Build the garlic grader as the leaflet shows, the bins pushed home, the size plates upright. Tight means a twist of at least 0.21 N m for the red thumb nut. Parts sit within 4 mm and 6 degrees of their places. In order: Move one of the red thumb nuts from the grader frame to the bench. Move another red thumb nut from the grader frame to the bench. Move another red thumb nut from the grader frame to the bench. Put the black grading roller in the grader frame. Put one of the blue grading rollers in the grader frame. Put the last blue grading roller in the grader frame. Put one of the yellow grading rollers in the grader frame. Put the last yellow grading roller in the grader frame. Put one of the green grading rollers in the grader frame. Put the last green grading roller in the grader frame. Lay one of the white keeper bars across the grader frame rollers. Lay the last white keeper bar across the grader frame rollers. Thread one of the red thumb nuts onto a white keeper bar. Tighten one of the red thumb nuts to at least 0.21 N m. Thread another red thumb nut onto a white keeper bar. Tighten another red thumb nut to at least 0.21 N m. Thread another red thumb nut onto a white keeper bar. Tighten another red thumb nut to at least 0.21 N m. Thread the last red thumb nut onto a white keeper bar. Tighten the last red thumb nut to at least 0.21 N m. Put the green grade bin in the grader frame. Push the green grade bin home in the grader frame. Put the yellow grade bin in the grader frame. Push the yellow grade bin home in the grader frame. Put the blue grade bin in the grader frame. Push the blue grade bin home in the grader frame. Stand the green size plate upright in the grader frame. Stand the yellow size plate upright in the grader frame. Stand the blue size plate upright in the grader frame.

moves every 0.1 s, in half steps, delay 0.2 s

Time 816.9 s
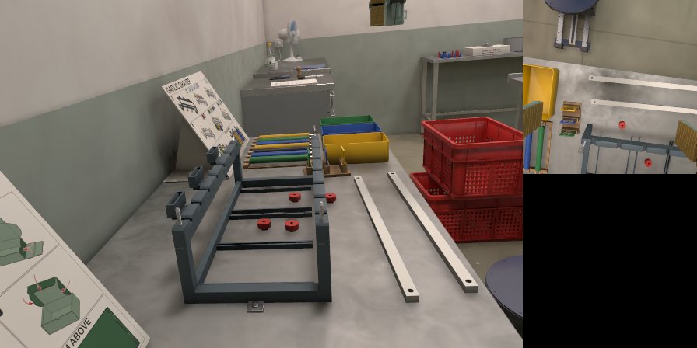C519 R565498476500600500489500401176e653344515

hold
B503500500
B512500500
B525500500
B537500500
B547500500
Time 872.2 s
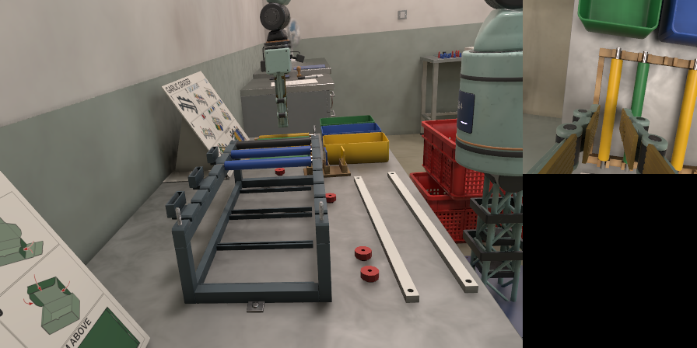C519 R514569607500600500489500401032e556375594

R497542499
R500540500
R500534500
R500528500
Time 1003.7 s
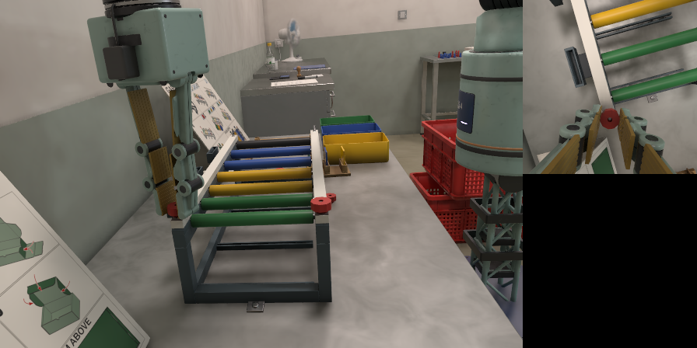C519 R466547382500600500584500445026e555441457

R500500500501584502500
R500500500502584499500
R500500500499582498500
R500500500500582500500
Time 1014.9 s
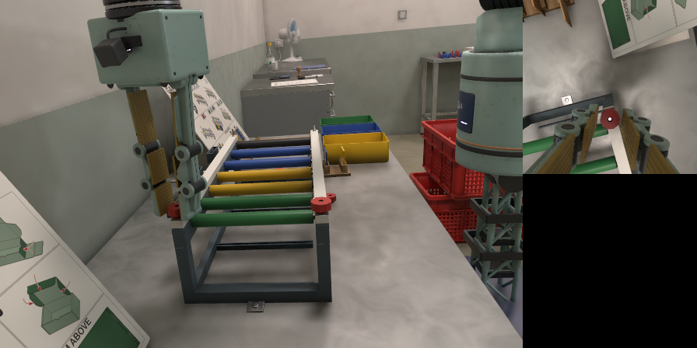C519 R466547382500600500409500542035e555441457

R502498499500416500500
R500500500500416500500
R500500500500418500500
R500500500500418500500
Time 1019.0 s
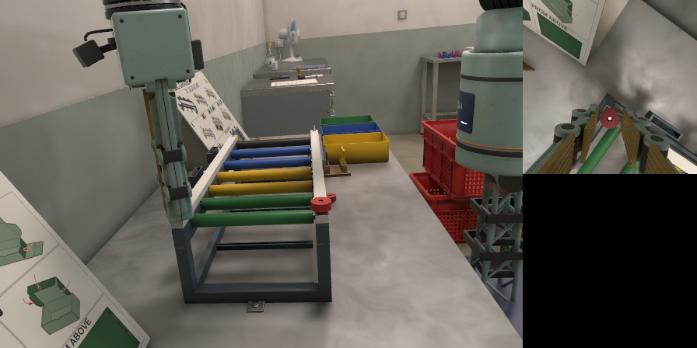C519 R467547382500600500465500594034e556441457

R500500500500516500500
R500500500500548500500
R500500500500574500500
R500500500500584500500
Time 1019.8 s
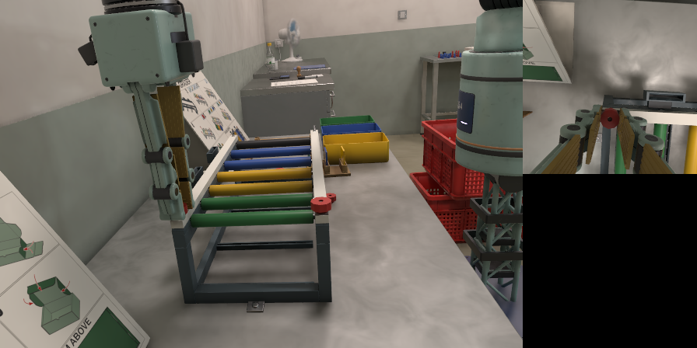C519 R467547382500600500526500597025e555442457

R500500500500582500500
R500500500500584500500
R500500500500584500500
R500500500500584500500
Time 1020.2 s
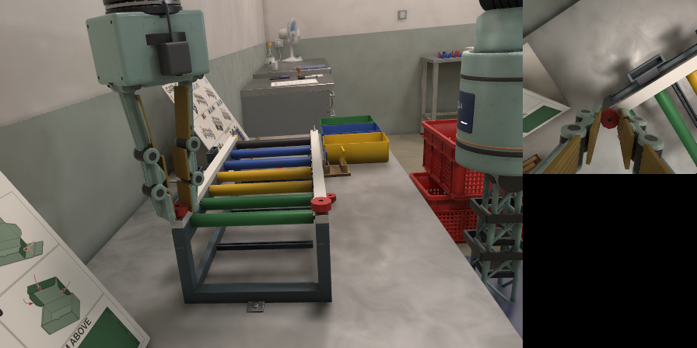C519 R466547382500600500577500564025e556440457

R500500500500582500500
R500500500500582500500
R500500500500584500500
R500500500500584500500
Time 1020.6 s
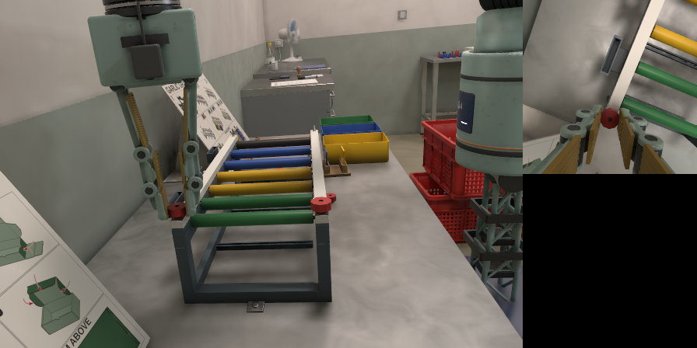C519 R466547382500600500600500507025e555441457

R500500500500584500500
R500500500500584500500
R500500500500584500500
R500500500500582500500
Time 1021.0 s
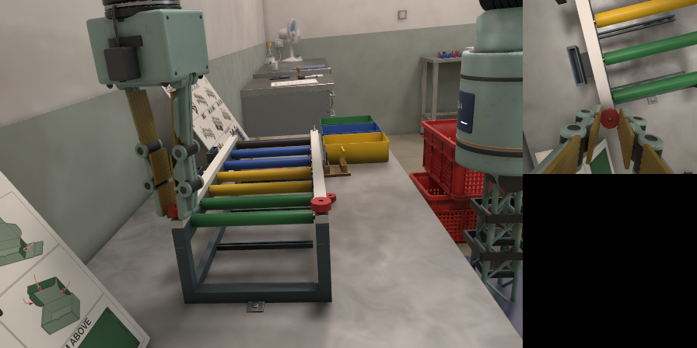C519 R466547382500600500585500447025e555441457

R500500500500582500500
R500500500500584500500
R500500500500584500500
R500500500500582500500
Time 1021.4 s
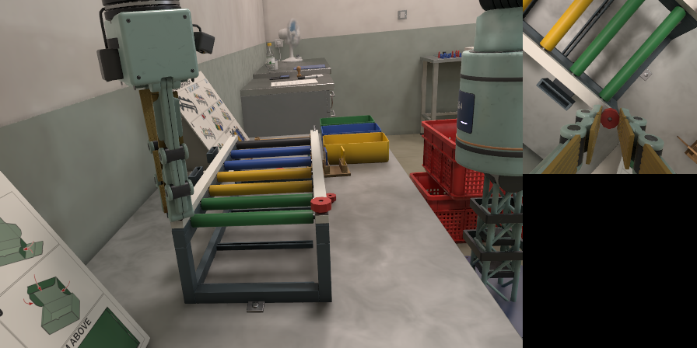C519 R466547382500600500539500408025e555441457

R500500500500582500500
R500500500500584500500
R500500500500584500500
R500500500500584500500
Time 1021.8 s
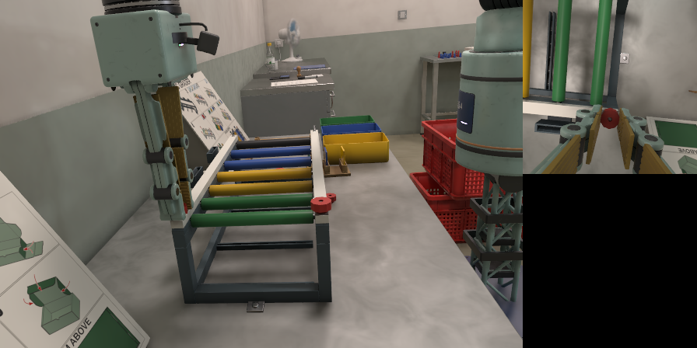C519 R466547382500600500478500402025e555441457

R500500500500584500500
R500500500500582500500
R500500500500582500500
R500500500500584500500
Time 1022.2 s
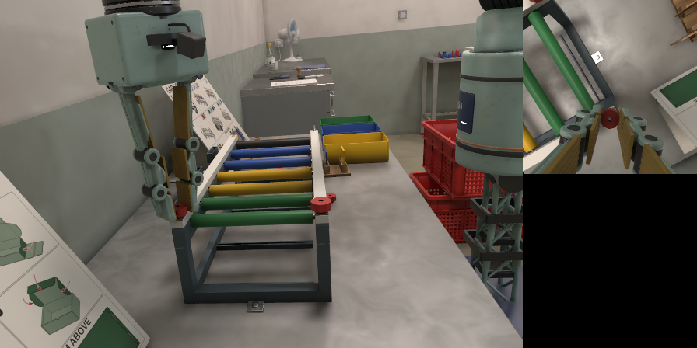C519 R466547382500600500425500434025e555441457

R500500500500584500500
R500500500500582500500
R500500500500582500500
R500500500500580500500
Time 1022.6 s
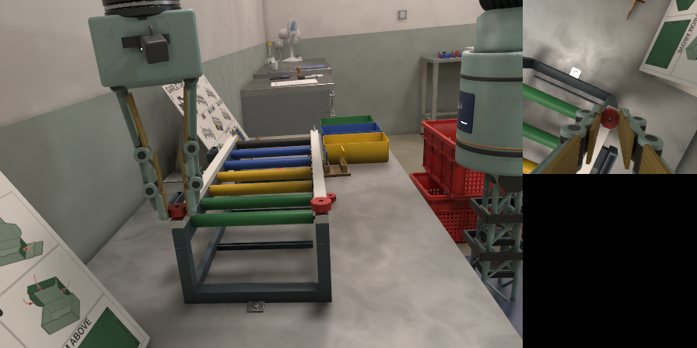C519 R466547382500600500401500489025e555441457

R500500500500572500500
R500500500500556500510
R500500500500530500500
hold
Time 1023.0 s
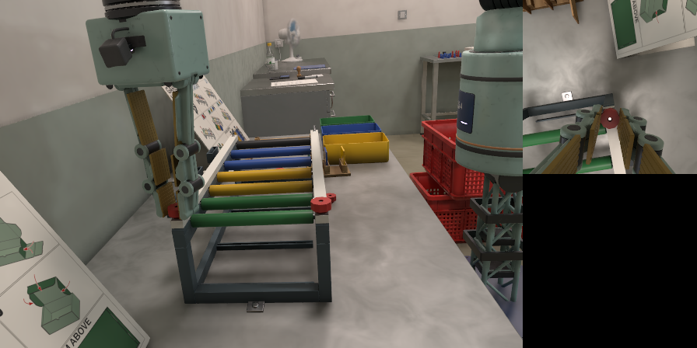C519 R466547382500600500411500545025e555441457

hold
R500500500500486500500
R500500500500454500500
R500500500500428500500
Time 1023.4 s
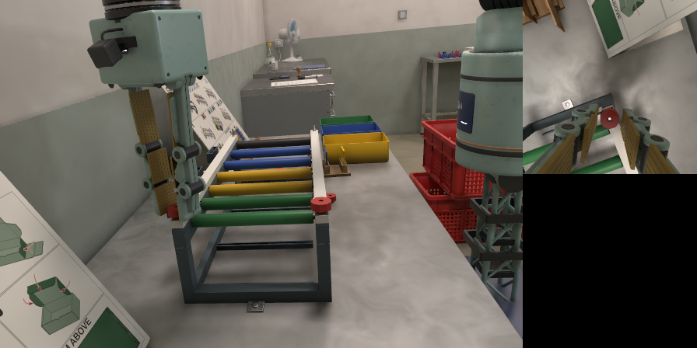C519 R466547382500600500418500557035e555441457

R500500500500418500500
R500500500500416500500
R500500500500416500500
R500500500500416500500
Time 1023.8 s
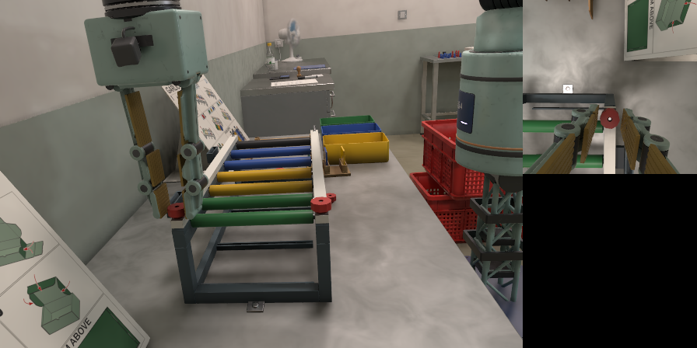C519 R466547382500600500401500516035e555441457

R500500500500416500500
R500500500500418500500
R500500500500418500500
R500500500500416500500
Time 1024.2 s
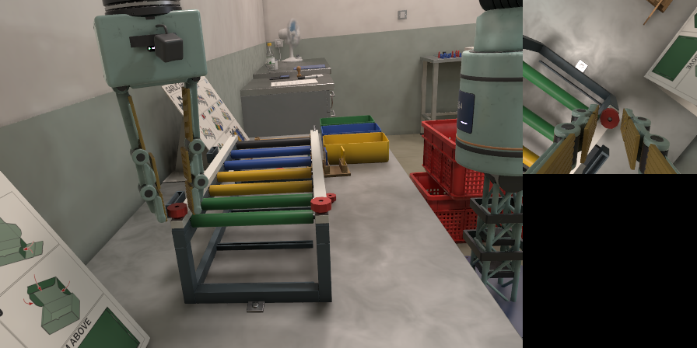C519 R466547382500600500411500455035e555441457

R500500500500416500500
R500500500500418500500
R500500500500418500500
R500500500500416500500
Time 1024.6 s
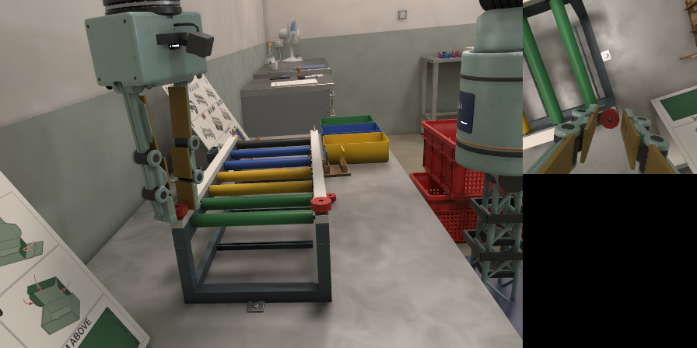C519 R466547382500600500454500411035e555441457

R500500500500416500500
R500500500500418500500
R500500500500418500500
R500500500500416500500
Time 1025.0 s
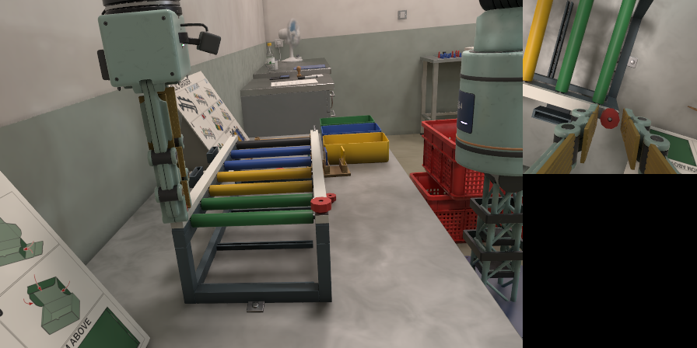C519 R466547382500600500514500401035e555441457

R500500500500416500500
R500500500500418500500
R500500500500418500500
R500500500500416500500
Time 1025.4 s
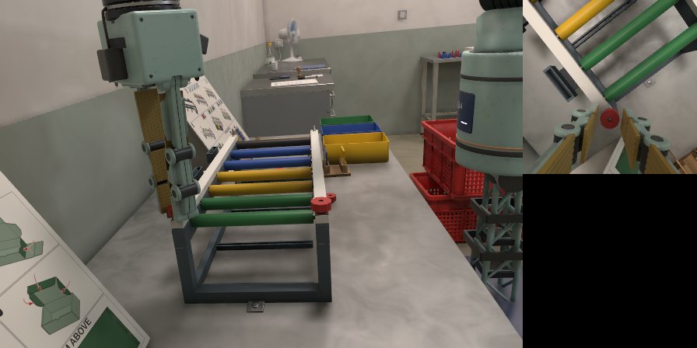C519 R466547382500600500569500427035e555441457

R500500500500416500500
R500500500500416500500
R500500500500418500500
R500500500500418500500
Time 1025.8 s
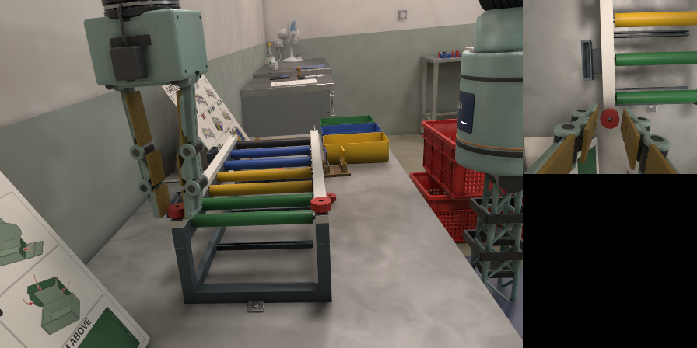C519 R466547382500600500598500481035e555441457

R500502500500420500500
R500500500500428500500
R500500500500444500500
R500500500500470500500
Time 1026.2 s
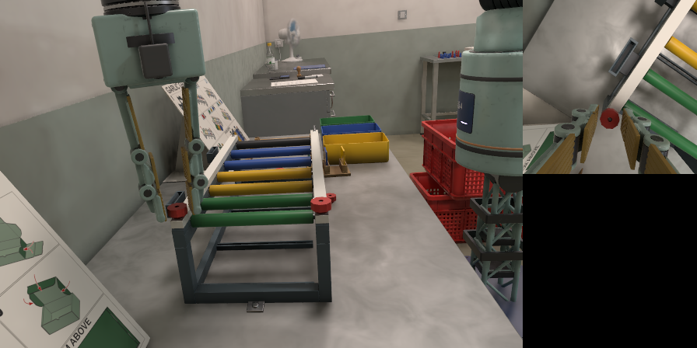C519 R466547382501600500591500540035e555442457

hold
hold
hold
R500498500500502500479
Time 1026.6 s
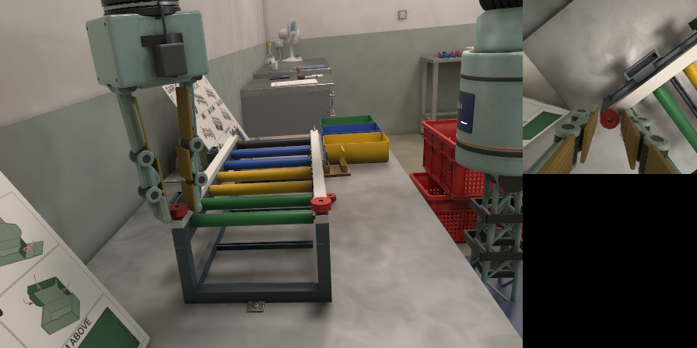C519 R466547382501600500578499563035e555442457

hold
hold
hold
R500500500500512500500
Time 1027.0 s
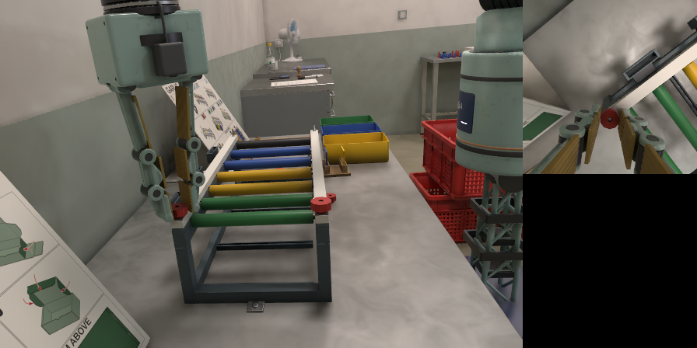C519 R466547382500600500578500562027e555442457

R500500500500542500500
R500500500500570500500
R500500500501582502500
R500500500501582502500
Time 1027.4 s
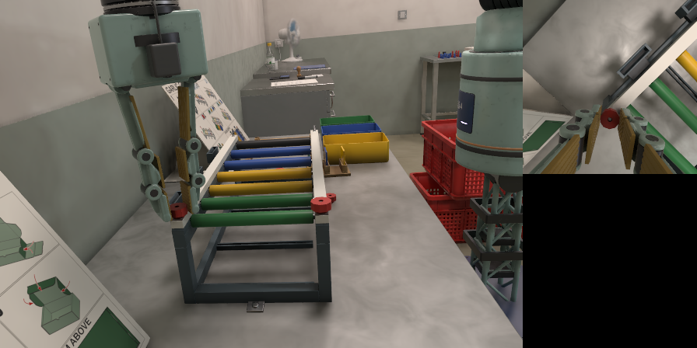C519 R466547382501600500589500545026e555442457

R500500500500582500500
R500500500498582501500
R500500500500582500500
R500500500500582500500
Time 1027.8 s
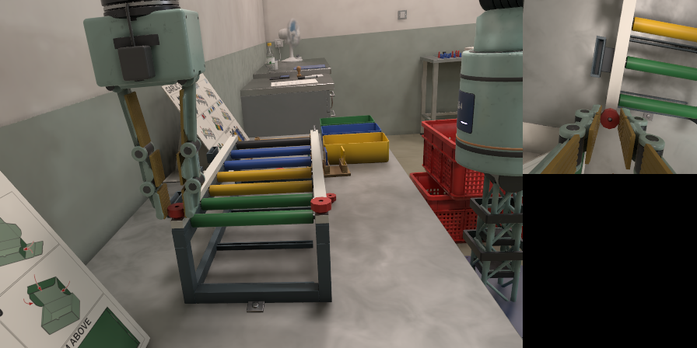C519 R466547382500600500599500485026e555442457

R500500500500580500500
R500500500500580500500
R500500500500582500500
R500500500500582500500
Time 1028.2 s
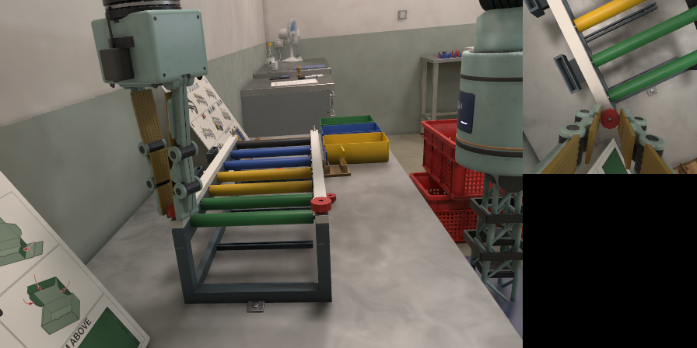C519 R466547382500600500573500432026e555441457

R500500500500582500500
R500500500500582500500
R500500500500582500500
R500500500500582500500
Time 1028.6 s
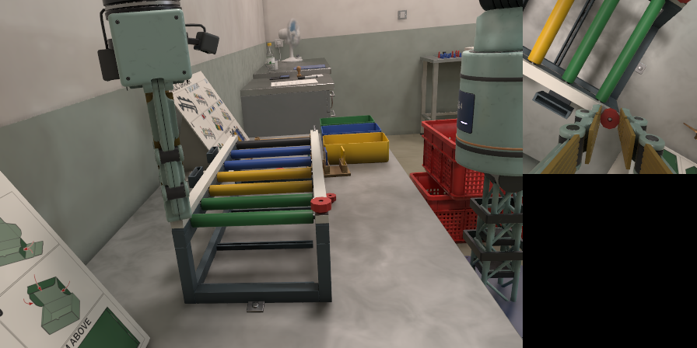C519 R466547382500600500521500402026e555441457

R500500500500582500500
R500500500500582500500
R500500500500584500500
R500500500500584500500
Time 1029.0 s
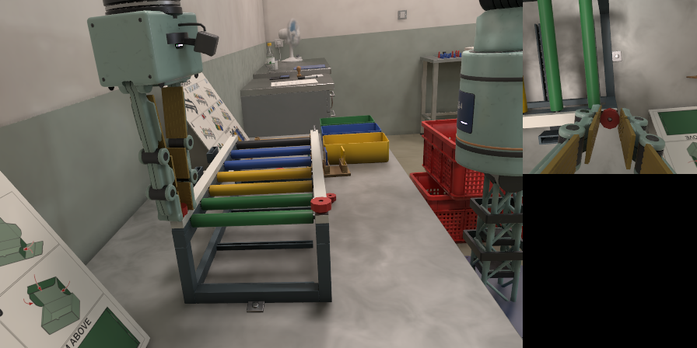C519 R466547382500600500462500408027e555440457

R500500500500582500500
R500500500500582500500
R500500500500582500500
R500500500500560500500
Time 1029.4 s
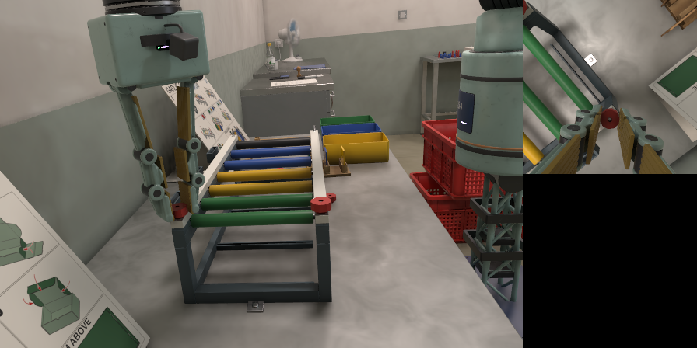C519 R466547382500600500416500446025e555441457

R500500500500528500500
hold
hold
R500500500500502500510
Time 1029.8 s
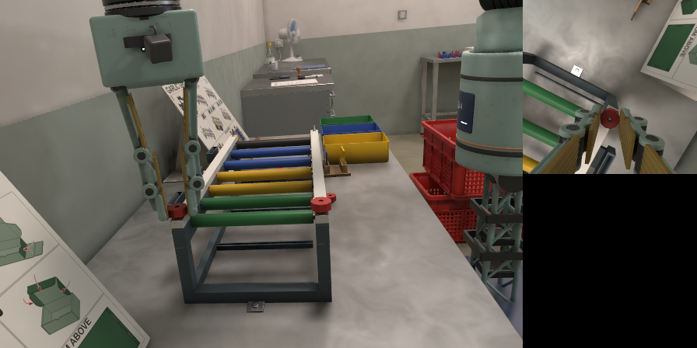C519 R466547382500600500403500477026e555441457

R500500500500502500509
hold
hold
R500494500
R500472500
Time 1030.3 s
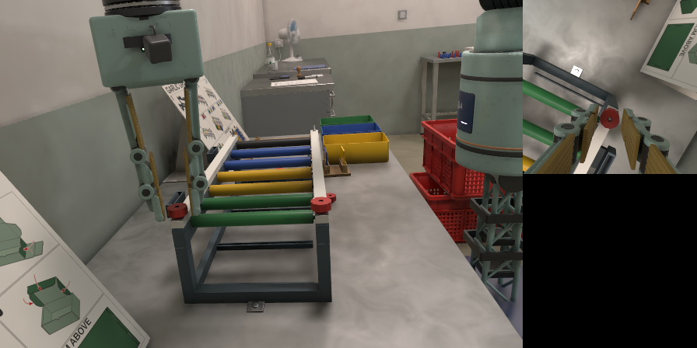C519 R466547382500600500403500478036e555441457

R503454508500496500500
R509454535500482500500
R517468559500472500500
R524478581499462498500
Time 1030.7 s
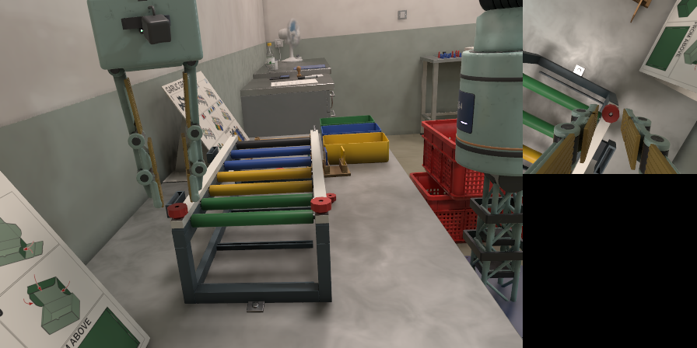C519 R467541383500600500403500475036e556438457

R528484593499454498500
R531490605502450499500
R532490609502448499500
R532494609503448498500
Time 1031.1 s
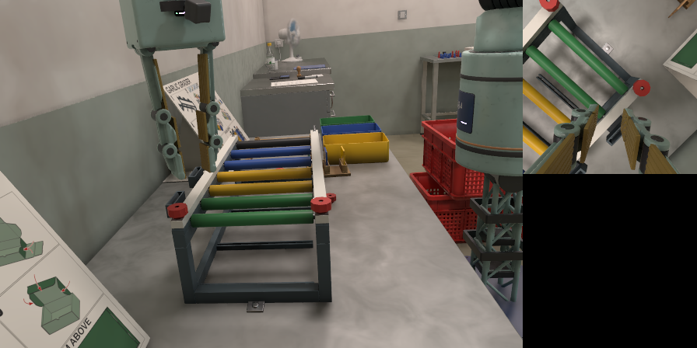C519 R472537401499600499415499448036e559413467

R533494611503448498500
R532496609505446497500
R532498609505446497500
R532498609505448497503
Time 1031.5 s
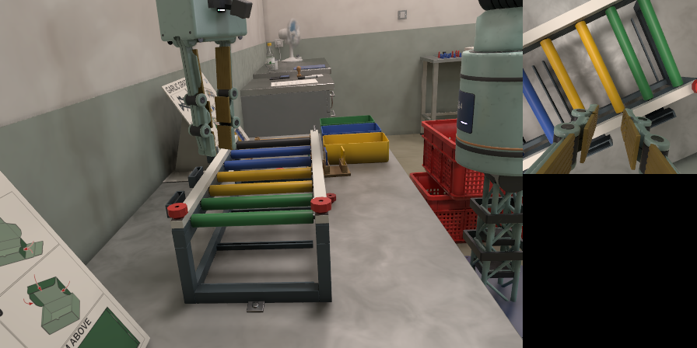C519 R479536424498600498441498419036e563392480

R532498609502448496500
R530498610503446498500
R530502610505446497500
R532504609505448497500
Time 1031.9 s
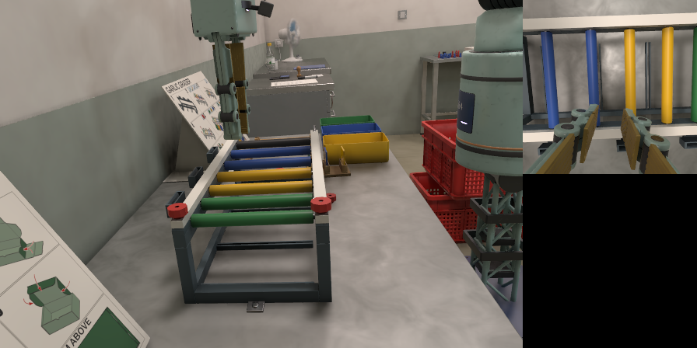C519 R486536447499600498477498403038e566378493

R530506610503448498500
R529510609503448498500
R531514608503446498500
R531522608503448498500
